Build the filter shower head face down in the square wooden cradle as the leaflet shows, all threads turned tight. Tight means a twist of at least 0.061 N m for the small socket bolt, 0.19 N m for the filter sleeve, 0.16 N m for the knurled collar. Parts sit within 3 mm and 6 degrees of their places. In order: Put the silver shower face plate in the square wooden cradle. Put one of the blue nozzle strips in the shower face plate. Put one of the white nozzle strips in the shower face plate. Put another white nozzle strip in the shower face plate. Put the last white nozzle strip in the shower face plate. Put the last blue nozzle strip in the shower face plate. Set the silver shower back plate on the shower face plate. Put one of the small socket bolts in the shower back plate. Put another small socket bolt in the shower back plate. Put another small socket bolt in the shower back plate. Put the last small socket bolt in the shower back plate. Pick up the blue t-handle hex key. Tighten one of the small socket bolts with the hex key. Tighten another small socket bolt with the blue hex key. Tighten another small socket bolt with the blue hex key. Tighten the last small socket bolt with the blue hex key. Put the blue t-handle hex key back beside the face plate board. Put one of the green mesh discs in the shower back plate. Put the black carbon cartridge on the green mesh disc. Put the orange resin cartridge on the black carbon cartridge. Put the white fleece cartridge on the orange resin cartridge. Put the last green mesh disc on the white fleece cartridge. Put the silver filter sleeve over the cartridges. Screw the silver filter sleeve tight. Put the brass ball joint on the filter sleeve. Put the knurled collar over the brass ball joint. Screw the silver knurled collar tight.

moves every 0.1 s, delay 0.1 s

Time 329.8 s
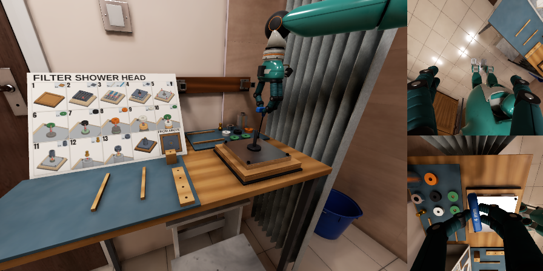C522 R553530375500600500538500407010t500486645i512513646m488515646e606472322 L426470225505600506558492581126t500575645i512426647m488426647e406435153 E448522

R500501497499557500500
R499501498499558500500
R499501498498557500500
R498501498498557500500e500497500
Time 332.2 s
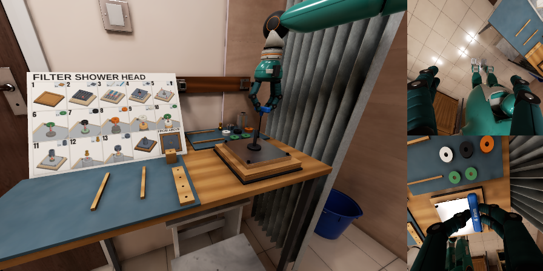C522 R551529376500600501600500510010t500487645i512513646m488515646e604464323 L426469225505600506558492581126t500575645i512426647m488426647e406435153 E448522

R501501500500520500500e500497499
R500500500500488500500
R499498500500482500500
R499495501501487500500
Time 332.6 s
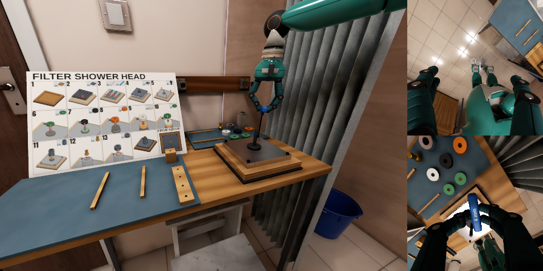C522 R552529376501600500597500477010t500487645i512513646m488515646e604463323 L426469225505600506558492581126t500575645i512426647m488426647e405435153 E448522

R499495501501474500500
R498498500501454500500
R498500500501443500500
R498500499501441500500e500500500
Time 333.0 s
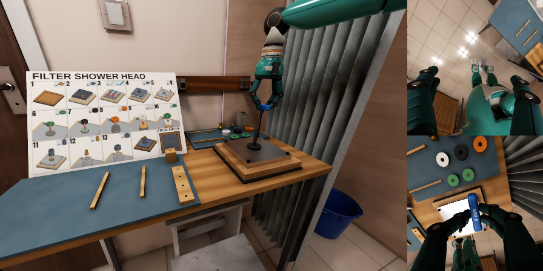C522 R551528376500600501598500519010t500486645i512513646m488515646e604464323 L426469225504600506558492581126t500575645i512426647m488426647e405435153 E448522

R498499499501441500500
R498499498501442500500
R498500498501442500500
R498500498501441500500e501503500
